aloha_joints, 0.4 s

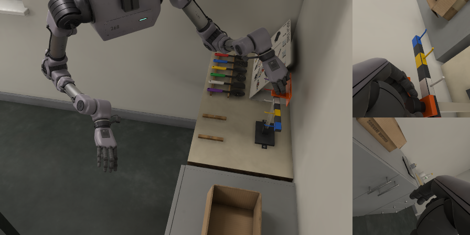R joints -30 15 125 155 42 -162, 368 -285 115, 34 -40 -85, 94 4 35, 96, tips 15 -12 123, 26 105 124, 5 106 125, -16 106 122, -40 102 103. L joints 9 32 116 19 -80 -18, 518 440 289, 16 43 -89, -94 35 0, 24, tips 16 -29 123, 22 -67 125, 5 -68 125, -11 -40 64, -27 -38 58. Torso joints 577. Base. Camera 1154 -419 1148, -60 35 -72, 51 86 -1
[0.156, 0.558, 2.030, 0.331, -1.392, -0.309, 0.24, 0.016, -0.029, 0.123, 0.022, -0.067, 0.125, 0.005, -0.068, 0.125, -0.011, -0.040, 0.064, -0.027, -0.038, 0.058, -0.522, 0.265, 2.183, 2.706, 0.736, -2.825, 1.00, 0.015, -0.012, 0.123, 0.026, 0.105, 0.124, 0.005, 0.106, 0.125, -0.016, 0.106, 0.122, -0.040, 0.102, 0.103, 0.577, 0.000, 0.000, 0.000]

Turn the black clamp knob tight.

[0.106, 0.988, 1.898, 1.310, -1.125, -1.077, 0.08, 0.019, -0.062, 0.110, 0.021, -0.049, 0.120, 0.005, -0.050, 0.118, -0.011, -0.040, 0.059, -0.027, -0.038, 0.054, -0.523, 0.267, 2.184, 2.705, 0.737, -2.823, 1.00, 0.015, -0.012, 0.123, 0.026, 0.105, 0.124, 0.005, 0.106, 0.125, -0.016, 0.106, 0.122, -0.040, 0.102, 0.103, 0.577, 0.000, 0.000, 0.000]
